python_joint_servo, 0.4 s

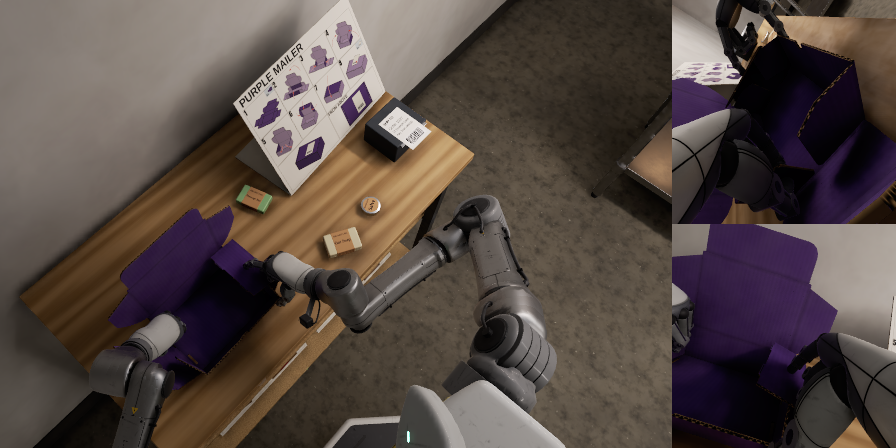R joints 33 52 -68 130 -10 -68 103, 558 -115 76, 34 33 -88, 94 -9 33, 62, tips 10 1 134, 17 111 133, 7 47 80, -11 43 72. L joints 43 44 -49 107 65 -57 -38, 648 107 36, 36 0 -93, 0 100 0, 0, tips 18 -42 122, 20 -55 123, 7 -50 67, -11 -47 60. Torso joints 784. Base. Camera 170 115 1303, 27 -33 -90, -74 -67 2
right.servo_j([0.576, 0.909, -1.195, 2.272, -0.179, -1.195, 1.792])
right.gripper.move(0.062)
right.move_thumb(0.010, 0.001, 0.134)
right.move_index(0.017, 0.111, 0.133)
right.move_middle(0.007, 0.047, 0.080)
right.move_ring(-0.011, 0.043, 0.072)
left.servo_j([0.747, 0.760, -0.851, 1.868, 1.135, -0.988, -0.669])
left.gripper.move(0.000)
left.move_thumb(0.018, -0.042, 0.122)
left.move_index(0.020, -0.055, 0.123)
left.move_middle(0.007, -0.050, 0.067)
left.move_ring(-0.011, -0.047, 0.060)
torso.move(0.784)
base.move(0.000, 0.000, 0.000)

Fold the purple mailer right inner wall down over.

right.servo_j([0.585, 0.904, -1.193, 2.249, -0.149, -1.180, 1.787])
right.gripper.move(0.007)
right.move_thumb(0.012, 0.038, 0.132)
right.move_index(0.018, 0.065, 0.134)
right.move_middle(0.007, 0.047, 0.077)
right.move_ring(-0.011, 0.043, 0.069)
left.servo_j([0.748, 0.755, -0.854, 1.854, 1.145, -0.988, -0.677])
left.move_thumb(0.018, -0.061, 0.113)
left.move_index(0.023, -0.038, 0.113)
left.move_middle(0.007, -0.049, 0.069)
